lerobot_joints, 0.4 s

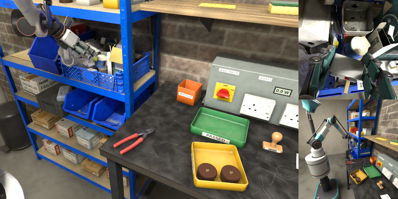R joints -34 47 138 -35 64 58, 749 328 137, 66 -19 -73, -27 -96 0, 59. Torso joints 197. Camera 28 -362 493, 75 38 -54, 46 -89 2
{"j1.pos": -34.0, "j2.pos": 47.1, "j3.pos": 137.5, "j4.pos": -35.5, "j5.pos": 63.8, "j6.pos": 58.5, "grip.pos": 49, "t1.pos": 196.8}

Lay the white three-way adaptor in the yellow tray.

{"j1.pos": -34.3, "j2.pos": 46.1, "j3.pos": 136.8, "j4.pos": -36.7, "j5.pos": 63.5, "j6.pos": 59.1, "grip.pos": 37, "t1.pos": 196.8}
